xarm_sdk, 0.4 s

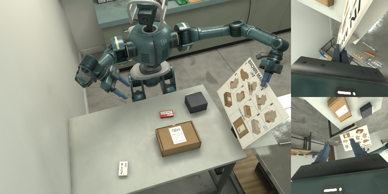R 509 -234 516, 24 62 -75, -93 37 0, 66. L 566 462 384, 48 -47 -73, 10 86 -49, 3. Base. Camera 1227 -262 1284, -64 10 -76, 24 97 -8
right.set_servo_cartesian([509.4, -234.2, 515.9, 179.7, 41.4, -112.0])
right.set_gripper_position(513)
left.set_servo_cartesian([566.3, 462.4, 384.2, -146.1, 27.8, -169.2])
left.set_gripper_position(21)
base.move(0.0, 0.0, 0.0)

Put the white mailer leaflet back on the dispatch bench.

right.set_servo_cartesian([509.3, -234.4, 515.8, 179.7, 41.4, -112.0])
left.set_servo_cartesian([561.4, 445.9, 387.2, -145.6, 27.9, -170.7])
left.set_gripper_position(3)
base.move(0.3, 0.1, 0.0)
